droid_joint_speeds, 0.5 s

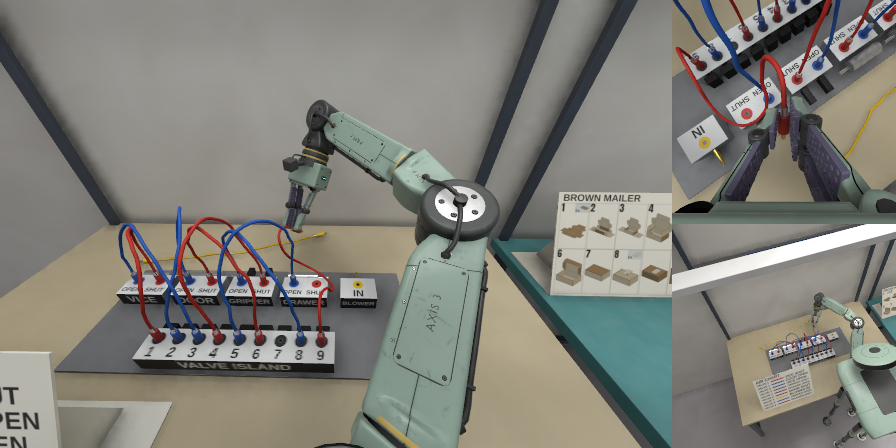R joints 33 113 -87 70 -38 107 -99, 713 116 195, -42 30 -86, 57 82 0, 12. Torso joints 619. Base. Camera 244 3 516, 82 2 -57, 3 -100 0

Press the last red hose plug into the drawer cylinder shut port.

[0.62, -0.21, 0.19, 0.35, 0.70, -0.24, 0.51, 1.00, 0.000, 0.000, 0.000, 0.000]
